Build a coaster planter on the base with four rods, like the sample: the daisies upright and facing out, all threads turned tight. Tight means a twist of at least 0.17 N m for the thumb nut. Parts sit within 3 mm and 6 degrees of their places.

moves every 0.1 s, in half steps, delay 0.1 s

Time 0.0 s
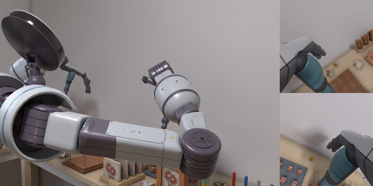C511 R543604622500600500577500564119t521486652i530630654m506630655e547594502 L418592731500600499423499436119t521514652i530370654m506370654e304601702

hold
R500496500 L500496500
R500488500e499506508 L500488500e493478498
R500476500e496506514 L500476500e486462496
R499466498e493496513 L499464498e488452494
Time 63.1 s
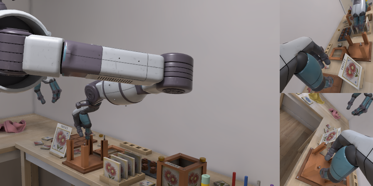C511 R443621636509599511434497575013t522534653i523582655m509554592e530539530 L386598704517599499402517507036t522470653i534414655m509414654e253548657

R501492502
hold
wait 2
Rt499494501i500507501m500500505
Rt499480503i500522503m499505525
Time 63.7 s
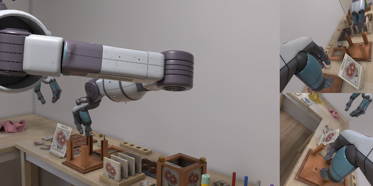C511 R443619636509599511434497575013t522534653i523582655m508554593e530537530 L386598704517599499402517507036t522470653i534414655m509414654e253548657

Rt500466502i507536501m498531551
Rt501463499i507535499m499558555
Rt501470496i507526496m501570535
Ri506514497m503544511
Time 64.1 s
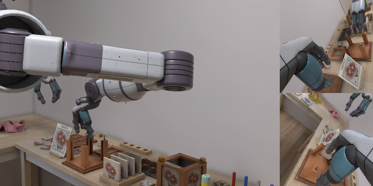C511 R443619636509599511434497575074t521504656i528616657m506580643e530537530 L386598704517599499402517507036t522470653i534414655m509414654e253548657

Rm502525500
Rt500497499
Ri501500500
hold
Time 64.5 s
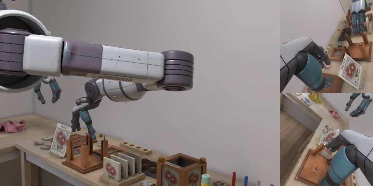C511 R443619636509599511434497575119t522487652i533630654m509627654e530537530 L386598704517599499402517507036t522470653i534414655m509414654e253548657

hold
R510500497498510501500t500508502i500498501m500497501e502500493
R519500495498518501500t500511501i500494501m500493500
R523500494498522501500t500514501i500491501m500490500
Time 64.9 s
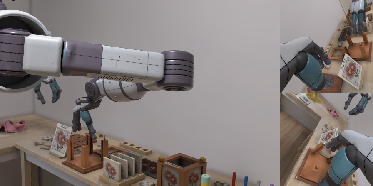C511 R443619636509599511436498577119t522488652i534630654m509630654e531537530 L386598704517599499402517507036t522470653i534414655m509414654e253548657

R525500496498524501500t500512500i500491500m500489500
R525500496498524501500t500511500i500494499m500489500
R525502496498524501500t500511500i500493499m500489500
R525500496500524503500t500511500i500492500m500489500
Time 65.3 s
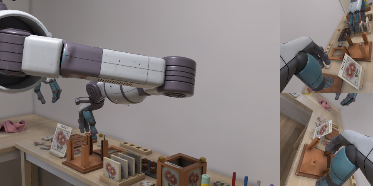C511 R449620634509599507452498588090t522505653i533617655m509615655e531541525 L386598704517599499402517507036t522470653i534414655m509414654e253548656

R525500496500524503500t500512500i500490500m500489500
R526502495498524501500t500511500i500490500m500489500
R525500496498524501500t500510500i500490500m500489500
R523500494498524501500t500508500i500490500m500489500
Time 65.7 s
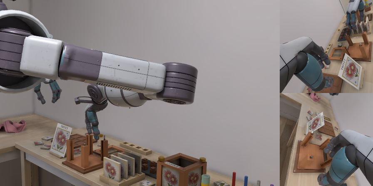C511 R455620633508600505469498595064t522519653i533605655m509602655e531545520 L386598704517599499402517507036t522470653i534414655m509414654e253548656

R523502494498524501500t500508500i500489500m500489500e499508486
R525500496500524500500t500508500i500489500m500489500
R525500496500522500500t500508500i500489500m500489500
R525502493500522503500t500509500i500489500m500489500
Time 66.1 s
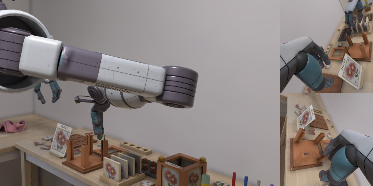C511 R460620632508600502486499599041t522529653i533592655m509588655e531547516 L386598704517599499402517507036t522470653i534414655m509414654e253548656

R526500495500524503500t500509500i500489500m500495500
R528500496500524503500t500503500i500494500m500495500
R525502496498524501500t500503500i500493500m500496500
R525502496498524501500t500501499i500497499m500498499
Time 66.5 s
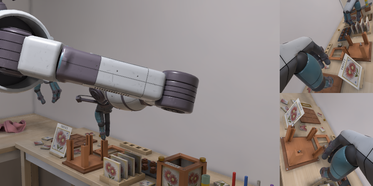C511 R466620631506600501504499600023t522536653i533581655m509580655e530550513 L386598704517599499402517507036t522470653i534414655m509414654e253548657

R525500496501524502500t501511497i499493498m500495498e499506493
R525500493501524502500t500502500i500499500m500499500
R525502493500524503500t500504499i500497499m500497499
R525500496500524503500t500509497i500494498m500495498
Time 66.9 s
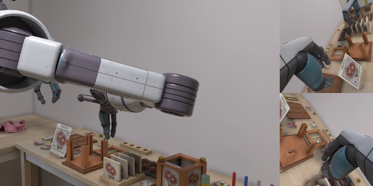C511 R471620630504600500522499598013t522542652i533576654m509576654e530552510 L386598704517599499402517507036t522470653i534414655m509414654e253548657

R525500496498524501500t499498500i501500500m500501500
R525500496500524500500t499495502i501503502m500503502
R526502495501524502500i500505502
R525504493501524502500
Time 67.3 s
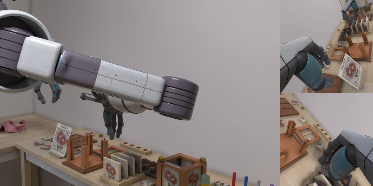C511 R476620629502600499539500592014t521541652i534576655m509576654e530554509 L386598704517599499402517507036t522470653i534414655m509414654e253548656

R528504493501522502500e499502496
R529506495501522502500
R531508494500520500500
R526512495498516501500
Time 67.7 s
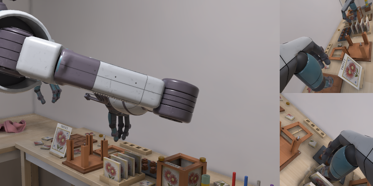C511 R482621627500600500554500584018t521539653i533577655m509577655e530556507 L386598704517599499402517507036t522470653i534414655m509414654e253548656

R523512494500514500500
R522514495500512500500
R521516494500510500500
R522516495500508500500
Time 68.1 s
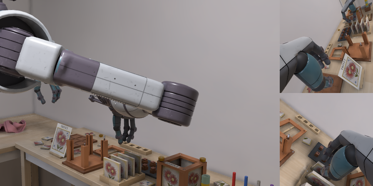C511 R487624626499600499562501579018t521539653i533577655m509577655e529558505 L386598704517599499402517507036t522470653i534414655m509414654e253548656

R522516495500508500500
R519516495500506500500
R519516495500506500500
R519516495500506500500
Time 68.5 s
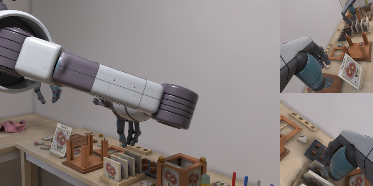C511 R492628625499600499566501575018t521539653i533577655m509577655e528559503 L386598704517599499402517507036t522470653i534414655m509414654e253548656

R518518496500506500500e498500494
R516522498502506499500e498502497
R514524499
R509532495500502500500
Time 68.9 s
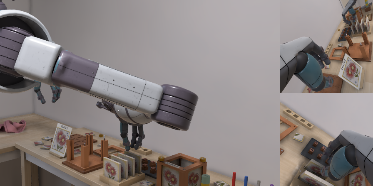C511 R495632624500600500569500572018t521539653i533577655m509577655e528560502 L386598704517599499402517507036t522470653i534414655m509414654e253548657

R509530498500502500500
R504532499
R500532500
R500520500
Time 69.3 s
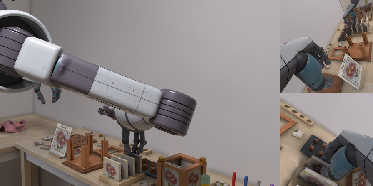C511 R497639624499600500570501572018t521539653i533577655m509577655e527563501 L386598704517599499402517507036t522470653i534414655m509414654e253548657

hold
hold
hold
Rt500503500i500498500m500498500
Rt500506500i500495500m500494500
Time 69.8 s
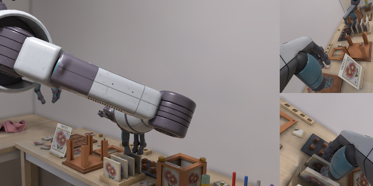C511 R497640624499600500570500572017t521539653i533577655m509577655e526564501 L386598704517599499402517507036t522470653i534414655m509414654e253548657

Rt500506500i500494500
Rt500506500i500494500m500494500
Rt500505500i500494500m500494500
Rt501507498i500497499m500497498
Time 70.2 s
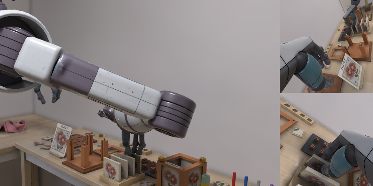C511 R497640624499600500570500572007t521544654i533571655m509571655e526564501 L386598704517599499402517507036t522470653i534414655m509414654e253548657

Rt502520492i498491496m499491495
Rt504533485i497486493m499486491
R500496500t505535484i497483492m499484491
R498478501i497482492m499483491
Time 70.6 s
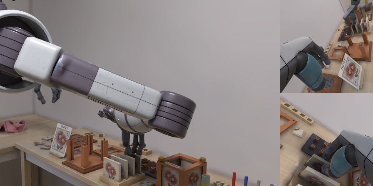C511 R497640624499600500570501572004t521546653i533570655m509570654e526565501 L386598704517599499402517507036t522470653i534414655m509414654e253548657

R498454501i497482493e508476504
R500430500t504534485e512462503
R500410500i496483493e514454502
R500402500e514454502
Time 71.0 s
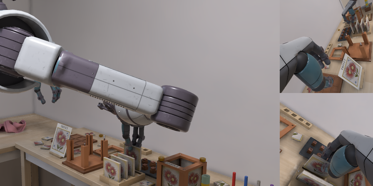C511 R497632624500600500570500572003t522546653i535570655m512570654e528560501 L386598704517599499402517507036t522470653i534414655m509414654e253548656

R498402501e514452504
R497404502498496501500e512452506
R491404505498490501500e512450506
R471418515500470500500e511454507
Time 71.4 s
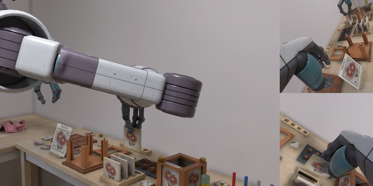C511 R496609624499600500568500573003t522546653i534570655m512570654e531550501 L386598704517599499402517507036t522470653i534414655m509414654e253548656

R451438526500450500500e507462509
R441464531500438500500e506474513
R435486534500432500500e502484519
R430504534498430501500e501492524
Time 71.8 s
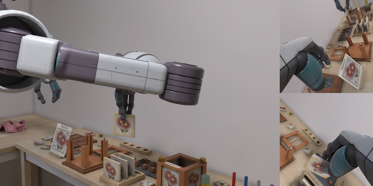C511 R486598630500600499537500593003t522546653i534570655m512570654e533542504 L386598704517599499402517507036t522470653i534414655m509414654e253548656

R432502536500430503500e500488533
R432502536500428503500e499488541
R432504536501428502500e500490551
R432502536501430502500e497490561
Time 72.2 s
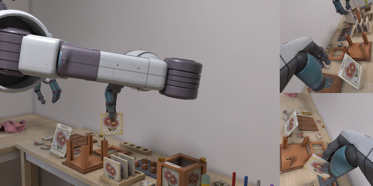C511 R471598637500600499485501599003t522546653i534570655m512570654e533540511 L386598704517599499402517507036t522470653i534414655m509414654e253548657

R432504536500430503500e494496571
R433504535500432503500e488502576
R439508533500438503500e485510575
R459522522500458503500e485518552
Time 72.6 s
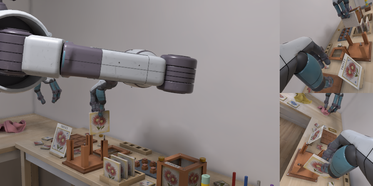C511 R457599644500600499439501580003t522546653i534570655m512570654e531538526 L386598704517599499402517507036t522470653i534414655m509414654e253548657

R480534510500480503500
R493524501500494500500
R499508498500498500500
hold
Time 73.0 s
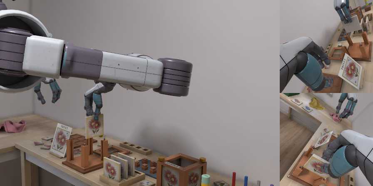C511 R453604646500600499428501570003t522546653i534570655m512570654e529542533 L386598704517599499402517507036t522470653i534414655m509414654e253548657

hold
hold
hold
R502510503498500504500t505534484m496483491
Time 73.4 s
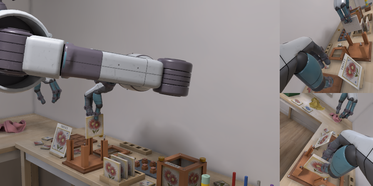C511 R453604646500600499428501570003t522546653i534570655m512570654e529542533 L386598704517599499402517507036t522470653i534414655m509414654e253548657

R507522505496500508500
R507526505495502509500
R505522506495502507500
R502518503498500504500
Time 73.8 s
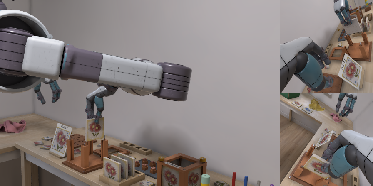C511 R454608647494600496429499570003t522547653i534570655m511570654e528546533 L386598704517599499402517507036t522470653i534414655m509414654e253548657

R501514502
R500510500
R501510502
R501510502
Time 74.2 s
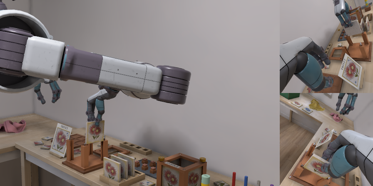C511 R454611648493600495429499570003t522547653i534570655m511570654e528548534 L386598704517599499402517507036t522470653i534414655m509414654e253548657

R501508502
R499506498503500498500
R496504495503500495500
R495504494503500495500
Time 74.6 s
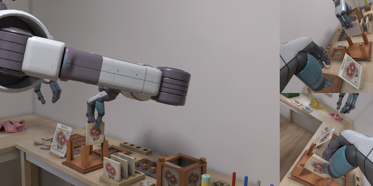C511 R454614648494600496429499570003t522547653i534570655m511570654e527549533 L386598704517599499402517507036t522470653i534414655m509414654e253548657

R493502495505500496500e503492495
R496502495503500498500
hold
R500500500
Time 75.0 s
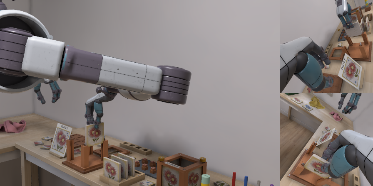C511 R453614647497600499429499570003t522547653i534570655m511570654e528548533 L386598704517599499402517507036t522470653i534414655m509414654e253548657

hold
R500500500
R499508498502500499500
R499518496
R499530496503498500500
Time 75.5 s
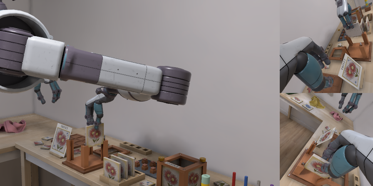C511 R453616647498600499429499570003t522547653i534570655m511570654e528549533 L386598704517599499402517507036t522470653i534414655m509414654e253548657

R500536500
R500542500
R500542500
R500544500
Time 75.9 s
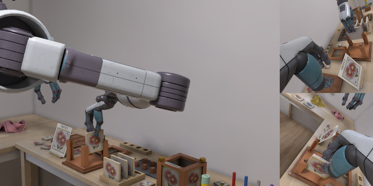C511 R453624646497600500428498569003t522547653i534570655m511570654e527553532 L386598704517599499402517507036t522470653i534414655m509414654e253548657

R500544500e494516502
R500542500
R500534500
R499526498
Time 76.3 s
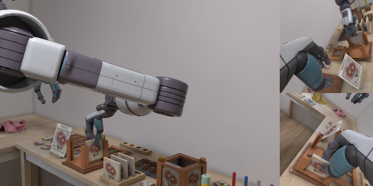C511 R453633646497600500428498569003t522547653i534570655m511570654e525558532 L386598704517599499402517507036t522470653i534414655m509414654e253548657

R500518500
R500508500
hold
hold
